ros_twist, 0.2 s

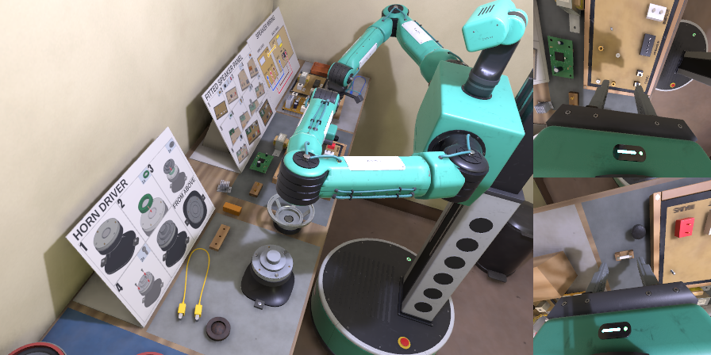R 431 -256 55, 0 0 -100, 2 100 0, 54. L 441 50 126, 0 -12 -99, -100 1 0, 48. Base. Camera 370 1125 950, 14 -73 -67, -95 -29 12

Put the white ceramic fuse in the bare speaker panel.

right_twist: {linear: {x: -0.008, y: 0.008, z: -0.012}, angular: {x: 0.00, y: 0.00, z: 0.00}}
right_gripper: {position: 0.054}
left_twist: {linear: {x: 0.077, y: 0.226, z: 0.011}, angular: {x: 0.06, y: -0.02, z: -0.01}}
left_gripper: {position: 0.048}
cmd_vel: {linear: {x: 0.000, y: 0.000}, angular: {z: 0.00}}
